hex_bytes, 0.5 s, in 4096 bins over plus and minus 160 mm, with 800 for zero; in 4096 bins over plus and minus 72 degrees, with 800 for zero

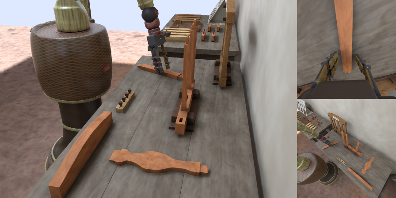R 70 513 1310, 24 95 -19, 61 0 79, 60. Base. Camera 553, -1 47 88, 100 2 0

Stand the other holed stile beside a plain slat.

8018018868008008008B9800800800
